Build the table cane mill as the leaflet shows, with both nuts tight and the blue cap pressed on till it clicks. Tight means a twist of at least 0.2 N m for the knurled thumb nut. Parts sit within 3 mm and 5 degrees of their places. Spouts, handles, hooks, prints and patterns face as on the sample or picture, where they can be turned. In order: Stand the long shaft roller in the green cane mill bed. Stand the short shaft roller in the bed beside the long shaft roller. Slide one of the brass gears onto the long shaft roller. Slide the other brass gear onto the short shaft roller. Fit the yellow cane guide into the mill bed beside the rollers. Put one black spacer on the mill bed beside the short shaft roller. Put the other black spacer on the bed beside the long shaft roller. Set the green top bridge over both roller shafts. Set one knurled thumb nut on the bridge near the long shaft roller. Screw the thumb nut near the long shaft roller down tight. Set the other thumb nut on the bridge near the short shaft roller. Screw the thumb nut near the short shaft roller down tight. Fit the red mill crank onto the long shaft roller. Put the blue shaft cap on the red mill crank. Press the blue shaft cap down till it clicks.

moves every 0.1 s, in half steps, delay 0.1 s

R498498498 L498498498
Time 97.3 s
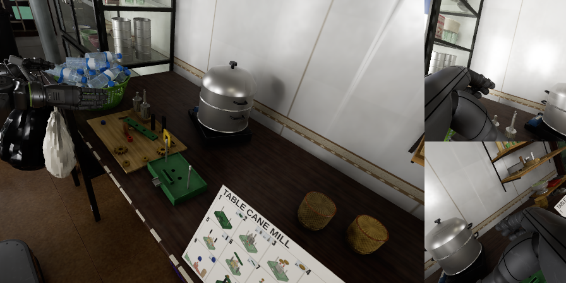C536 R421581404527533590596490475081t513490603i518589604m503590605r489590602l476588586e403580298 L351601464590539517499542409081t513510603i518411604m503411605r489410602l476412586e247616468

R499498484
R500498462
R499500428
R499498396
R500498374
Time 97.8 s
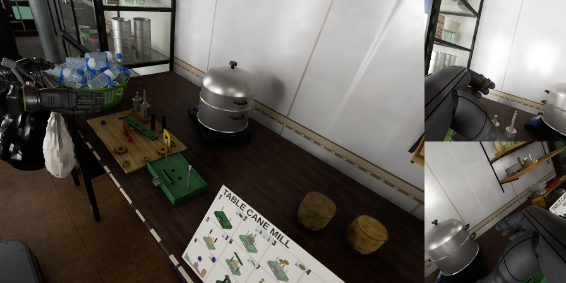C536 R421582394527533590596490475081t513490603i518589604m503590605r489590602l476588586e401584288 L351601464590539516498542409081t513510603i518411604m503411605r489410602l476412586e247616468

R501498366
R499500364
R499500364
R499500362
R501498362e417606417
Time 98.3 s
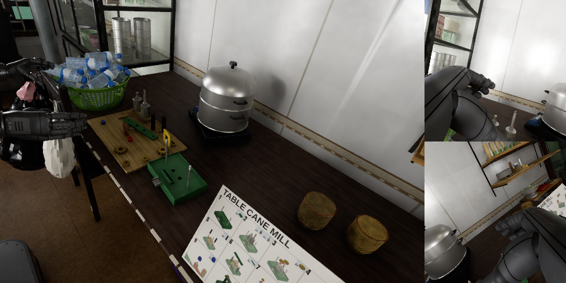C536 R421582364527533590596490475081t513490603i518589604m503590605r489590602l476588586e387603262 L351601464590539516498542409081t513510603i518411604m503411605r489410602l476412586e247616468

R501498362e414608433
R499498364e415606449
R499500364e415596463
R499500366e422584477 L498500500
R500498382e433564482
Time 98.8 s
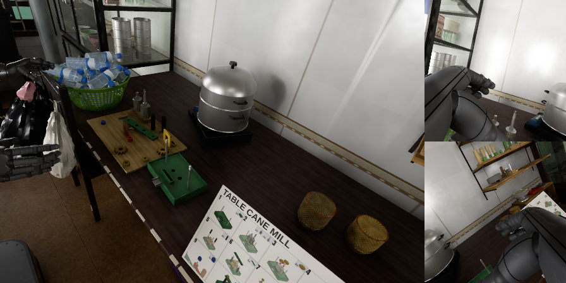C536 R421582333527533590596490475081t513490603i518589604m503590605r489590602l476588586e369625251 L351601464590539517498542409081t513510603i518411604m503411605r489410602l476412586e247616468

R500498406e441538482
R498498438e459516487
Re477506491
R497498490
hold
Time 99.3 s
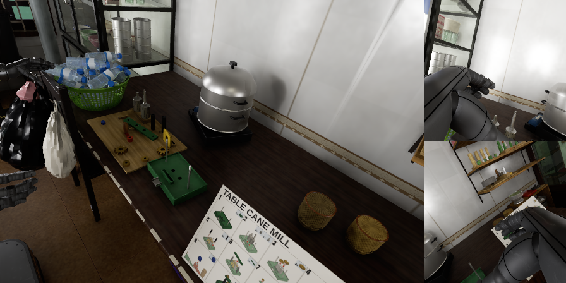C536 R421582320527533590596490475081t513490603i518589604m503590605r489590602l476588586e360630249 L352601464590539517498542409081t513510603i518411604m503411605r489410602l476412586e247616468

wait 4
R496498498
hold
hold
hold
R498496498
R498486500e500488500 L498488498e500490500
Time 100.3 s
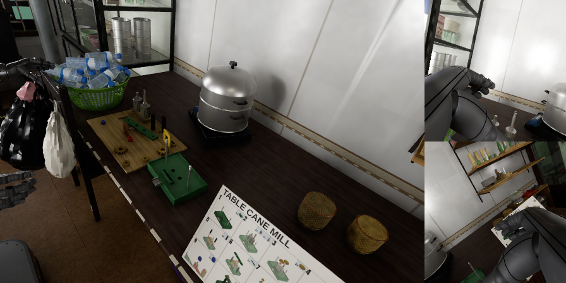C536 R421581320527533590596490475081t513490603i518589604m503590605r489590602l476588586e360630249 L351601464590539517498542409081t513510603i518411604m503411605r489410602l476412586e247616468

R498470500e500472500 L498472498e500474500
R498452500e500454500 L498452500e500454500
R496440498e502444498 L498440500e502444500
R496436498e504438500 L498434500e502442502
R498438498e504440500 L498438498e502444502
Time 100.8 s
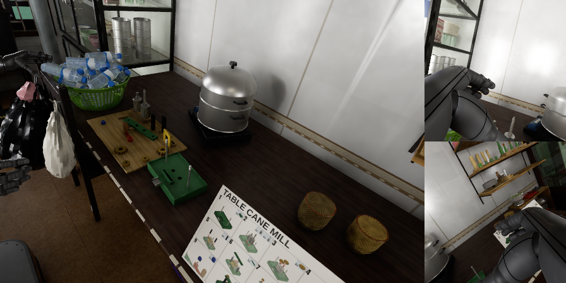C536 R421573320527533590596490475081t513490603i518589604m503590605r489590602l476588586e361623249 L352592464590539517498542409081t513510603i518411604m503411605r489410602l476412586e247609468

R498448500e498448500 L498448498e500448500
R498464500e494462500 L496464500e496458498
hold
hold
hold
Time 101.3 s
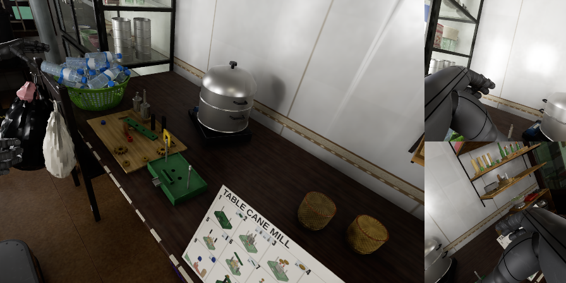C536 R421564320527533590596490475081t513490603i518589604m503590605r489590602l476588586e360613249 L351583464590539517499542409081t513510603i518411604m503411605r489410602l476412586e247599468

hold
L498498498
hold
B501499500
B506495501
B513488503
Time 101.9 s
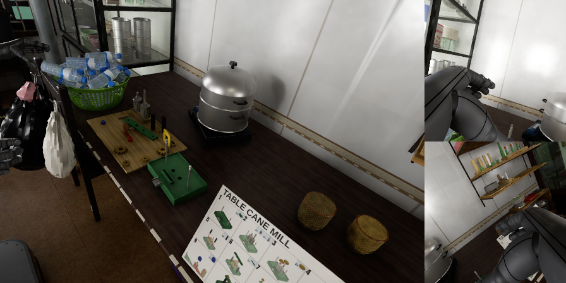C536 R421564320527533590596490475081t513490603i518589604m503590605r489590602l476588586e362613249 L352583464590539517499542409081t513510603i518411604m503411605r489410602l476412586e248599468

B521481505
B528475506
B533470507
B538466508
B543462509
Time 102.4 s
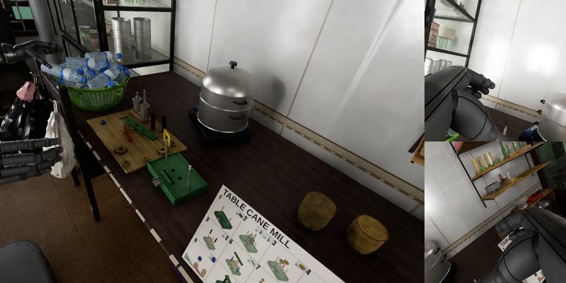C536 R441564324525533591597490477081t513490603i518589604m503590605r489590602l476588586e385613251 L368583466590539519501542409081t513510603i518411604m503411605r489410602l476412586e267599467

B547459510
B549457511
B550456511
B551455511
B550456511
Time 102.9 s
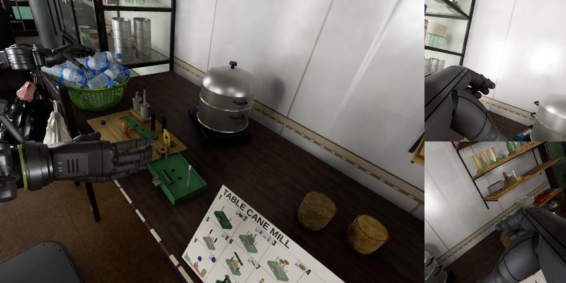C536 R477564331521533592598490481081t513490603i518589604m503590605r489590602l476588586e425613257 L399583470589539522504542409081t513510603i518411604m503411605r489410602l476412586e297599468

B548458510
B544461510
B540464509
B536468508
B530473506
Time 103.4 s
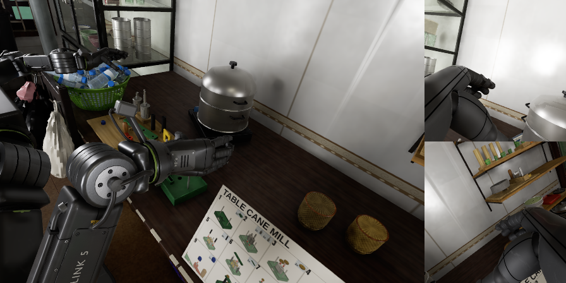C536 R510564340518533593598490485081t513490603i518589604m503590605r489590602l476588586e459613264 L427583476588539525507542409081t513510603i518411604m503411605r489410602l476412586e324599470

B523479505
B517485504
B510492502
hold
hold
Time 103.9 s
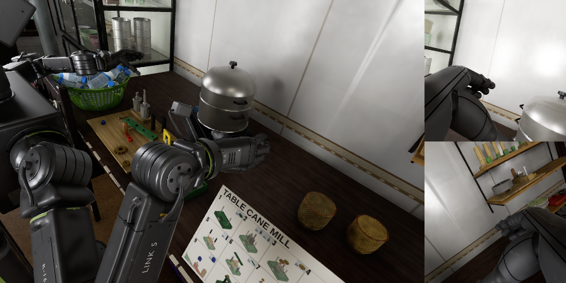C536 R524564344516533593599490486081t513490603i518589604m503590605r489590602l476588586e471613266 L438584478588539527509542410081t513510603i518411604m503411605r489410602l476412586e333599470

hold
hold
hold
hold
hold
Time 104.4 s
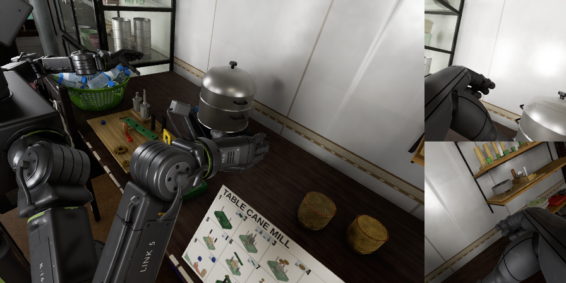C536 R523564344517533593599490486081t513490603i518589604m503590605r489590602l476588586e471613266 L438584478588539527509542410081t513510603i518411604m503411605r489410602l476412586e333599471

hold
L498500500
L504510506496500502500
L515528515489498509500e510488505
L524550529479496515500e517476509
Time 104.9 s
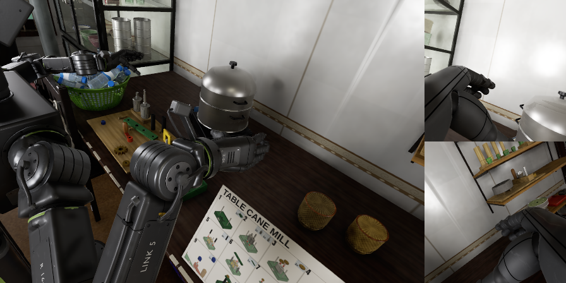C536 R523564344517533593598490486081t513490603i518589604m503590605r489590602l476588586e471613266 L438585479588540526508541409081t513510603i518411604m503411605r489410602l476412586e334599471

L531572544469492522500e525462512
L530592560462486529500e535456512
L521602575458478533500e537440514
Re500500500 L500602590458468535500e537428510
L475594606460458533500e536422506
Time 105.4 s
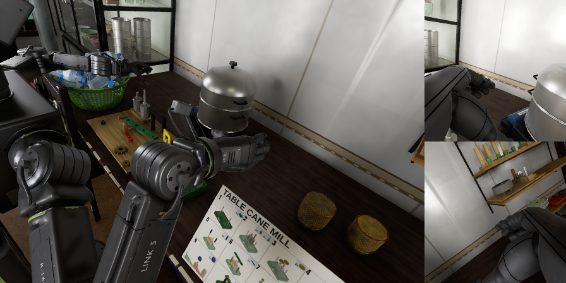C536 R523564344517533593598490486081t513490603i518589604m503590605r489590602l476588586e471613266 L445604491575562521512518402081t513510603i518411604m503411605r489410602l476412586e341588473

L448572620466448528500e532416500
L424548625471442524500e524414494
L408522622479440517500e517418489
L405496612487444511500e513426487
L412482592492450506500e509440487
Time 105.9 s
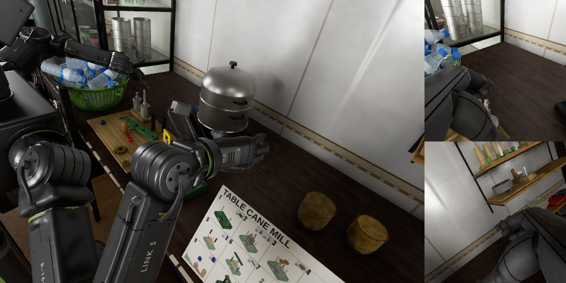C536 R523564344517533593598490486081t513490603i518589604m503590605r489590602l476588586e471613266 L431618518552580529548501412081t513510603i518411604m503411605r489410602l476412586e346571472

L430478567496462504500e507456490
L456484537498476502500e505470492
L479492517
L492496505
hold
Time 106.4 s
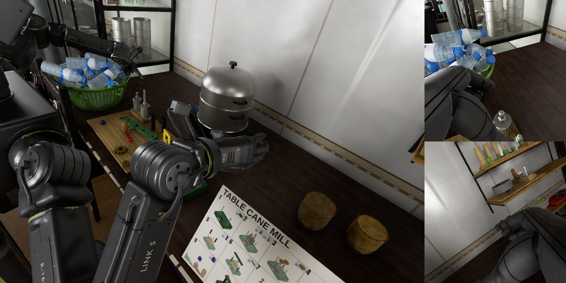C536 R523564344517533593599490486081t513490603i518589604m503590605r489590602l476588586e471613266 L420615529544582537565500424081t513510603i518411604m503410605r489410602l476412586e346564470

hold
hold
hold
L498498498
L496498496
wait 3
